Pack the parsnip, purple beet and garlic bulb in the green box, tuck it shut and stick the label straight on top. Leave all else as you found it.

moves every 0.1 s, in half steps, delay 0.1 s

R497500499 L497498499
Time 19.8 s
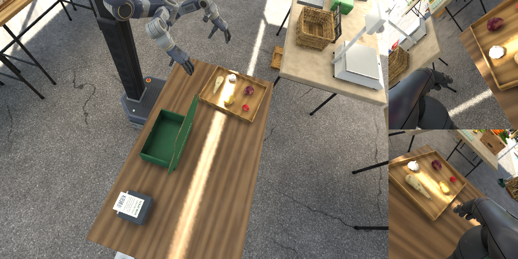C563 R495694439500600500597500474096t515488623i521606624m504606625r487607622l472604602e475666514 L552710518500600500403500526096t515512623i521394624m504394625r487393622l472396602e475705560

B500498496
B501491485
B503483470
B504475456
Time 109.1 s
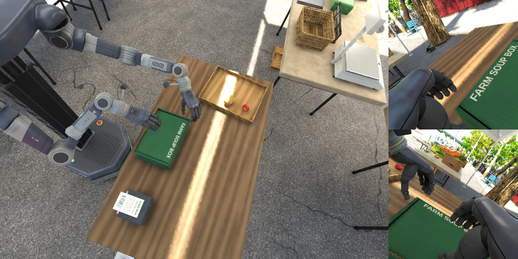C563 R462711364540591497587461471058t515511625i521584625m504583625r487583621l473585609e368712325 L505721382494593464439525575058t515490624i521417625m504417625r488417622l473415609e425693454

R475500433473516517500i500497500m500498500r500495500l500496500 L471468492491516496500t500495500i500505500m500505500r500505500l500504500
R472502428472518515500i500498500m500498500r500498500 L469480488488522496500t500496500i500505500l500503500
R469504423470518512500t500504500i500495500m500495500r500495500l500495500 L467488488486526492500t500496500i500505500m500505500r500505500l500504500
R465504416469518507500l500496500e482502471 L466490486486528492500i500505500m500505500r500504500l500504500
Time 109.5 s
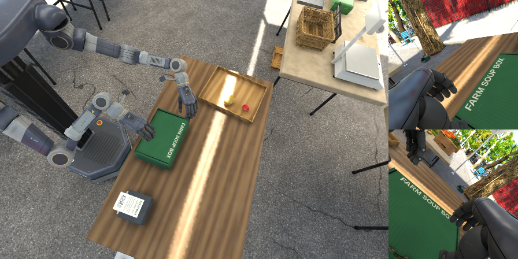C563 R456712348526593474588466467051t515514625i521581625m504581626r487578621l473580609e369710322 L500714381493591459449532580048t515485624i521422625m504421625r488421622l473419609e425694456

R462506411471518502500t500504500i500495500m500495500r500495500l500496500e471508468 L466490486486528492500t500496500i500505500m500505500r500504500l500504500
R459508410470518497500t500504500i500495500m500495500e460516469 L466490486486528492500t500501500i499500500m500499500r500503500
R454510413469518496500i500498500m500499500r500498500l500498500e447522471 L471492487488524496500t500495500i500502500m500501500
R449512417469516491500i500498500m500497500e433528475 L479492489492516498500t500499500i500501500m500502500
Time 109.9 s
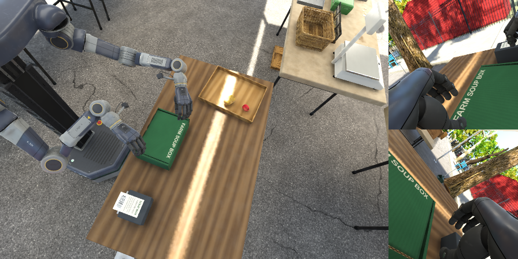C563 R448713328518585450584460464041t516519625i521574625m504574626r487573621l473576609e362712315 L493712378489587451468543584040t515481624i521427625m504426625r488426622l473424609e424696454

R444514420470514486500t500503500i500498500r500498500l500498500e416534479 L487496494496508498500t500497500i500502500m500501500
R439516420471510483500t500507498i500496499m500497499e402538485 L492498498499504498500t499500500m500502500
R440516422473508483500t500502500i500499500m500499500l500498500e394534495
R446514428481506484500t500505499i500497500m500498500e391534518
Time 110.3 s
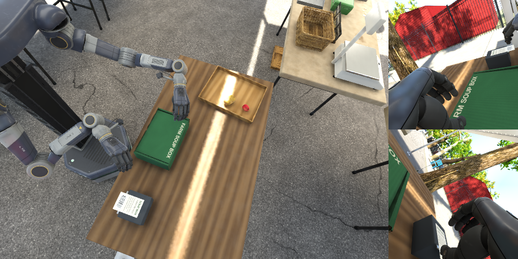C563 R436715309519569430576444466034t516523624i521571625m504572625r487571621l473574609e344720311 L490712376486585449476547585037t515479624i521428625m504426625r488427622l473424609e424696453

R451512432484504482500t499499500i500501500m500500501e400518510
R454516432485500479500t500506499i500497500m500498500e412494475
R456522433486498478500t500498501i500501500m500499500e421478455
R469532442489494479500e437474459
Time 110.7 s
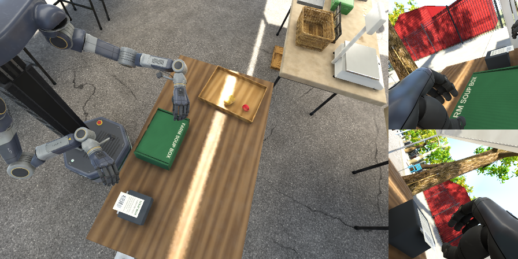C563 R425718294527555421566430474029t515526624i521570625m504570626r487571621l473573609e322723311 L490712376486585449476547585036t515479624i521428625m504428625r488427622l473424609e424695453

R483540454493490476500i500501500
R492542465497484476500
R496538470503478477500
R497528476512474481500
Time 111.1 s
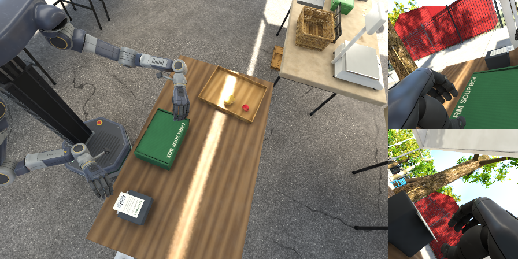C563 R421726283542544421555418484031t515524625i521570625m504570626r487571621l473573609e310717302 L490712376486585449476547585036t515479624i521428625m504428625r488427622l473424609e424695453

R497516483518472487500
R495508489520472490500
R495506491521474492500
R497504495513482494500
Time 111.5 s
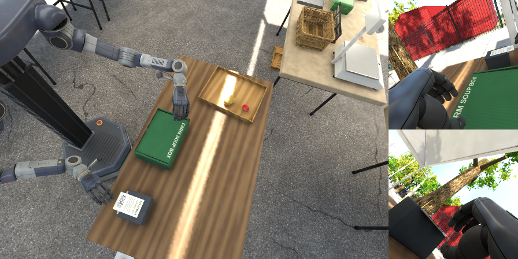C563 R421731280562546437548414485031t515524625i521570625m504570626r487571621l473573609e304708294 L490712376486585449476547585036t515479624i521428625m504428625r488427622l473424609e424695453

hold
hold
hold
hold
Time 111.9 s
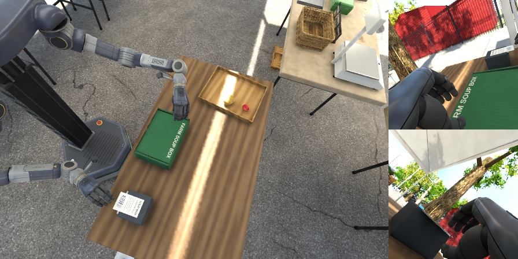C563 R422731279568547444547413484031t515524625i521570625m504570626r487571621l473573609e302705291 L490712376486585449476547585036t515479624i521428625m504428625r488427622l473424609e424695453

hold
hold
R501498502
hold
R498498501
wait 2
R506498499t500501500i500498500m500499500r500498500l500498500
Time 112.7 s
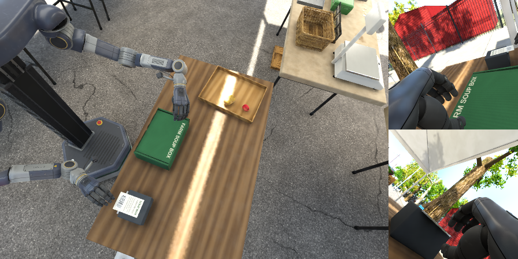C563 R422731279568547444547413484031t515524625i521570625m504570626r487571621l473573609e302705291 L490712376486585449476547585036t515479624i521428625m504428625r488427622l473424609e424695453

R514498496t500504500i500497500m500496500r500497500l500496500
R520500495i500496500r500496500l500496500
R524500493t500504499i500499500m500499500r500494500l499494500
R525498492t500508498i500497499m500498499r500495500
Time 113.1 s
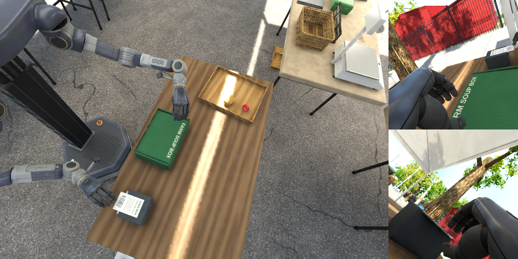C563 R425731278568548444548413484025t516527625i521567625m504566626r487568621l473569609e305706291 L490712376486585449476547585036t515479624i521428625m504428625r488427622l473424609e424695453

R524498493t499503500i500496500m500496500l500497500
R517498497
R511498498
R504498500t500503499
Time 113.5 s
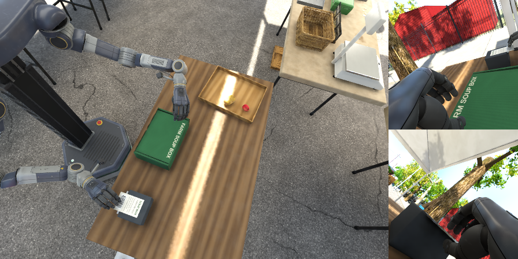C563 R430731277568548444547413484017t515531624i521564625m504563625r487563621l473565609e309707291 L490712376486585449476547585036t515479624i521428625m504428625r488427622l473424609e424695453

Rt500501500i500499500
hold
Rt500503501i500496501m500495500r500496500l500495500
Rt500504500i500496500
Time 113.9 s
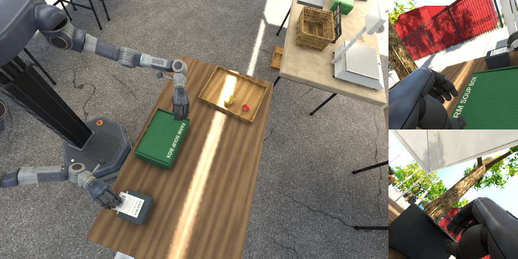C563 R431731276568547444547413484015t515532624i521562625m504562626r487563621l473565609e310707291 L490712376486585449476547585036t515479624i521428625m504428625r488427622l473424609e424695453

Rt500505500i500494500m500494500r500496500l500495500
Rt500506500i500493500m500494500r500496500l500495500
Rm500494500r500496500l500495500
Rt500505500i500500499m500495500r500496500l500495500
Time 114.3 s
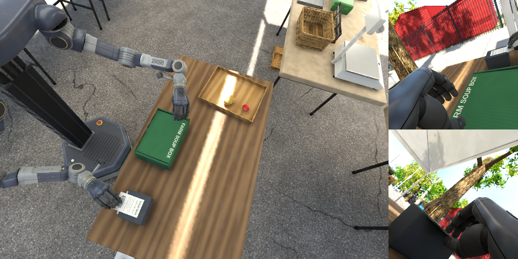C563 R431731276568547444547413484003t515538625i521557626m504555626r487558621l473558609e310707291 L490712376486585449476547585036t515479624i521428625m504428625r488427622l473424609e424695453

R500498500t500504498i500495498m500499499r500491500l500493500
R500496500t501509496i500492497m500498498
R500490500t502514494i499490497m500497497
R500484500i499490497m500496498
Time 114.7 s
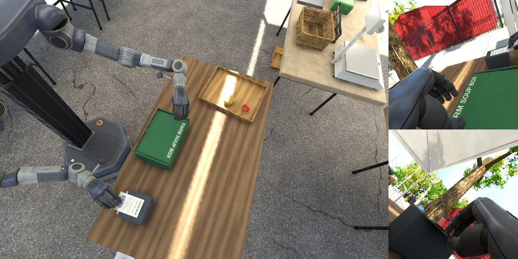C563 R431730276568547444547413484000t515540624i521555626m504553625r487549622l473551609e310707291 L490712376486585449476547585036t515479624i521428625m504428625r488427622l473424609e424695453

R500480500r501498499
R502474499i500493497r501497499
R504472500t501512496
R504470500i499493497m501496498
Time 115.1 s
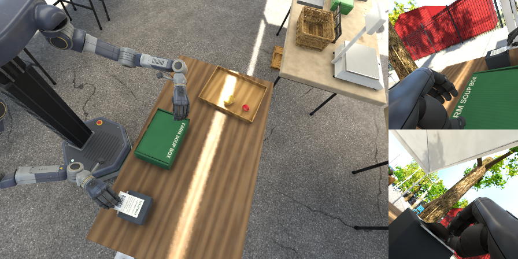C563 R432726276568547444547413484000t515542623i521553625m504553625r488547621l473550609e309706290 L490712376486585449476547585036t515479624i521428625m504428625r488427622l473424609e424695453

R504464500t501511496
R504458500
R504452500
R503442501
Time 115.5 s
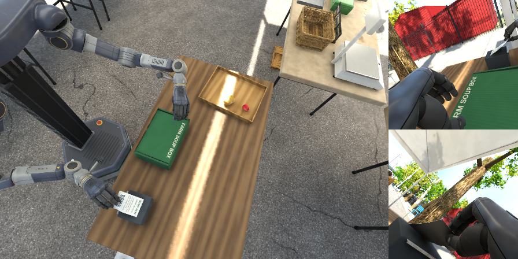C563 R433718276568547444547413484000t515543623i521554625m504553625r488547621l473550609e310705289 L490712376486585449476547585036t515479624i521428625m504428625r488427622l473424609e424695453

R500444500e504480483
R500454500
R498470501
hold
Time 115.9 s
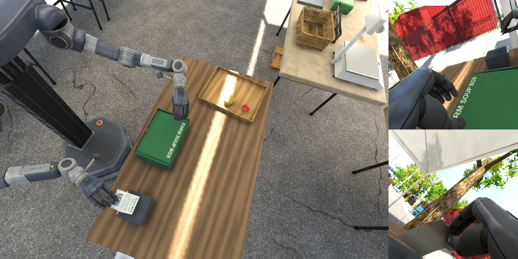C563 R434707275568547444547413484000t515543623i521554625m504553625r488547621l473550609e310701286 L490712376486585449476547585036t515479624i521428625m504428625r488427622l473424609e424695453

hold
hold
Rt501509496i500492497m500495497
hold
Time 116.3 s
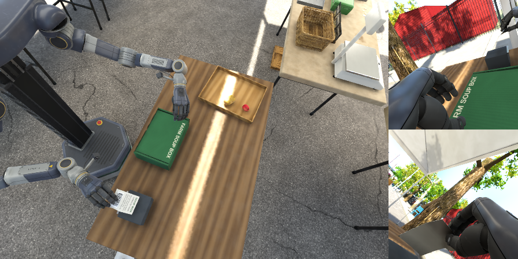C563 R434707275568547444547413484000t515543623i521554625m504553625r488547621l473550609e310701286 L490712376486585449476547585036t515479624i521428625m504428625r488427622l473424609e424695453

hold
hold
R502496511501500502500
R508494525
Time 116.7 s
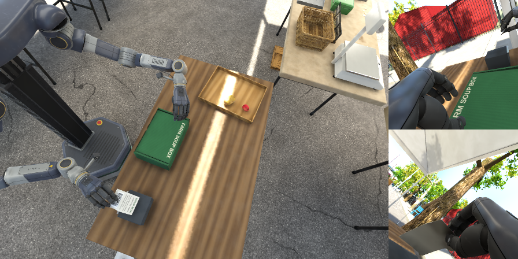C563 R434707276568548444548413484000t515542623i521553625m504553625r488546621l473550609e310701286 L490712376486585449476547585036t515479624i521428625m504428625r488427622l473424609e424695453

R517492546500500504500
R525488564502500508500e554508500
R532484579504502510500e572508503
R536482588504502510500e586512510
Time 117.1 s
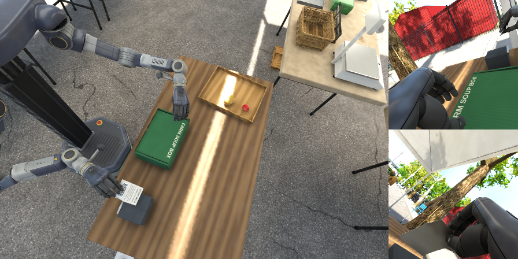C563 R438705287566551445551416483000t515542623i521553625m504553625r488546621l473550609e317702286 L490712376486585449476547585036t515479624i521428625m504428625r488427622l473424609e424695453

R535482596502500508500e592514521
R535484596501500509500e595512528
R537488595e595508536
R537494595498500501500e592506542
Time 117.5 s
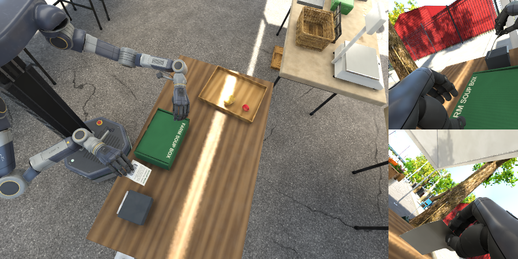C563 R447702307562557446557420481000t515542623i521553625m504553625r488546621l473550609e336705290 L490712376486585449476547585036t515479624i521428625m504428625r488427622l473424609e424695453

R535498596496500498500e586504548
R535500596495498496500e580502554
R535502596495498496500e575498557
R535502596494498494500e573494561
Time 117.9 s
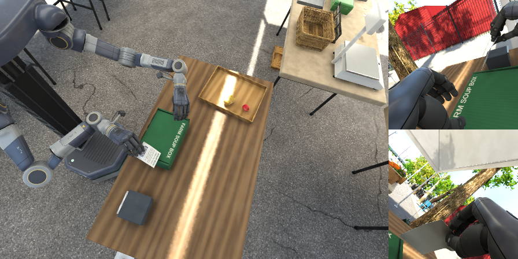C563 R456702328562555444556419483000t515542623i521553625m504553625r488546621l473550609e355706300 L490712376486585449476547585036t515479624i521428625m504428625r488427622l473424609e424695453

R535502596494498494500e570490565
R534504594494498494500e565486568
R531508584494498494500
R525514571494496494500
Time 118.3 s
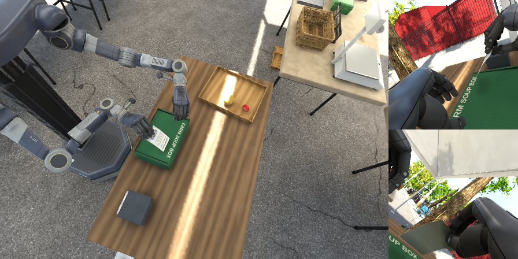C563 R464703349565550442553416487000t515542623i521553625m504553625r488546621l473550609e371704314 L490712376486585449476547585036t515479624i521428625m504428625r488427622l473424609e424695453

R515524552493496493500
R505532532492496491500
R496540517490494492500
R490542506490494492500
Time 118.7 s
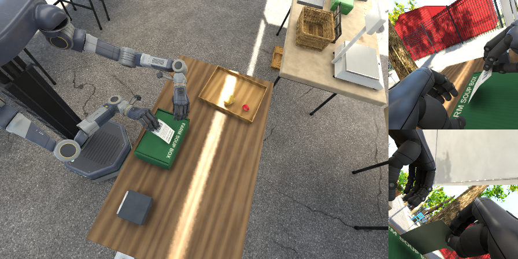C563 R468708359569543441548413493000t515542623i521553625m504553625r488546621l473550609e376704324 L490712376486585449476547585036t515479624i521428625m504428625r488427622l473424609e424695453

R485540502494496494500
R483534503498498497500
R483530503e496506505
R484524505
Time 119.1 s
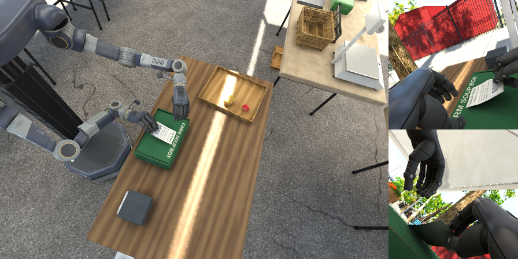C563 R465717360572538441545411498000t515542623i521553625m504553625r488546621l473550609e374707325 L490712376486585449476547585036t515479624i521428625m504428625r488427622l473424609e424695453

R488520503
R489516502t501509497i499492497
R491512501
R493506500
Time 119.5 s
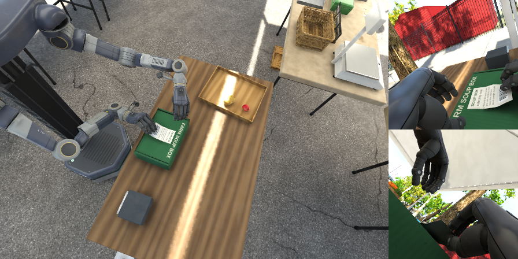C563 R463721361572538441545411498000t515542623i521553625m504553625r488546621l473550609e373708326 L490712376486585449476547585036t515479624i521428625m504428625r488427622l473424609e424695453

R497502499
hold
hold
hold
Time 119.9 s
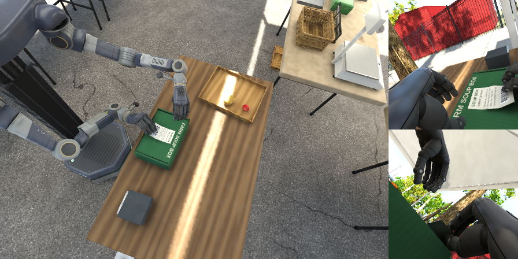C563 R463722361572538441545411498000t515542623i521553625m504553625r488546621l473550609e373709326 L490712376486585449476547585036t515479624i521428625m504428625r488427622l473424609e424695453

hold
hold
R496496498
hold
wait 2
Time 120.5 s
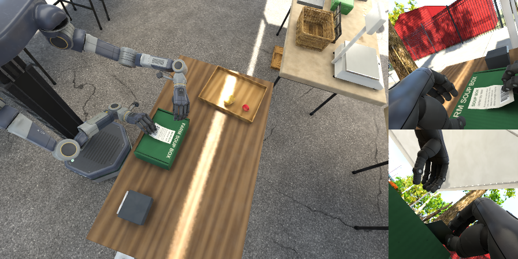C563 R463722361572538441545411498000t515542623i521553625m504553625r488546621l473550609e372709326 L490712376486585449476547585036t515479624i521428625m504428625r488427622l473424609e424695453

L494500487
R497500499502502499500 L492504472
R497502499502504499500 L487508456500498500500
R497502499502506499500 L486510447e500504481
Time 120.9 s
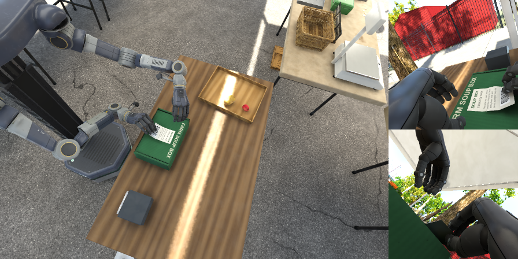C563 R463722361571538441545411498000t515542623i521553625m504553625r488546621l473550609e373709327 L489712373486585449476547585036t515479624i521428625m504428625r488427622l473424609e424696451

R497502499502506499500 L486510443e502498480
R497502499502504499500 L486508443499498498500
R497502499502504499500 L485508441
L485510441500498500500
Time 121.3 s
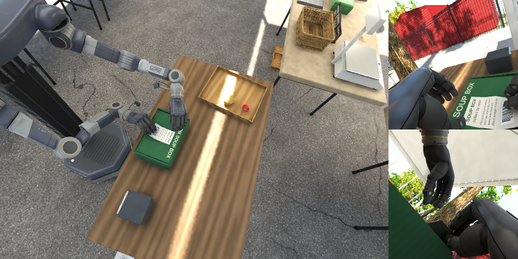C563 R463723361569538439544411495000t515542623i521553625m504552625r488547621l473550609e373709329 L487715361487585449475547585036t515479624i521428625m504428625r488427622l473424609e424697447

R497498499502502499500 L487512449
L489514460
L493516476
L495518491
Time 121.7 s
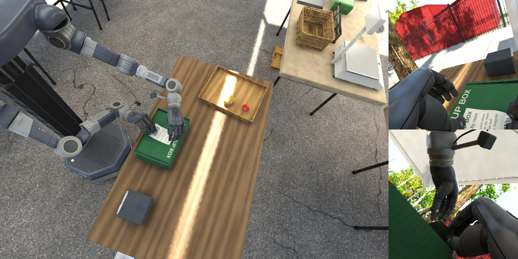C563 R463723361568538438544410493000t515542623i521553625m504552625r488547621l473550609e373709330 L484718350487585449474547584036t515479624i521428625m504428625r488427622l473424609e424697441

L496520498
L496520500
L497516499
L498514501t500501500
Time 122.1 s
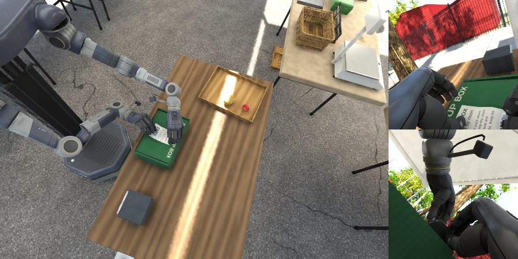C563 R463723361568538438544410493000t515542623i521553625m504552624r488547621l473550609e373709330 L484722349487585448474547584035t515478624i521428625m504428625r488427622l473424609e423699440

L497510499
L496504498t499504501
L494496499t498505501
L489488502t498506501
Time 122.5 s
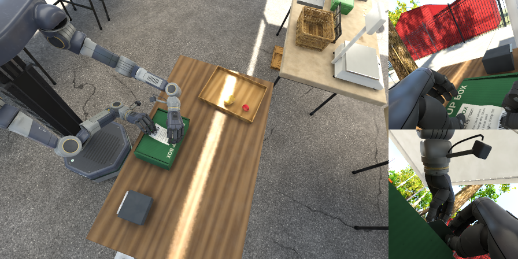C563 R463723361569538438544410493000t515542623i521553625m504552624r488547621l473550609e373709330 L484722349487585449474547584033t516476624i521428625m504428625r488427622l473424609e423699439

L476482507
L465478512t500502500
L467482511t500499500e489514528
Rt501508498 L474488507
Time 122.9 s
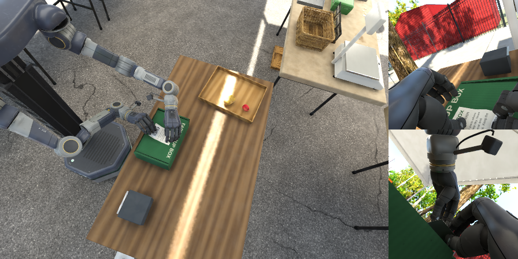C563 R463723361568538438544410493000t515542623i521553625m504552624r488547621l473550609e373709330 L480719351487585449474547584038t514481625i521428625m504428625r488427622l473424609e420702443

L485494502500500500500
L494498501t500499500
hold
L497498499
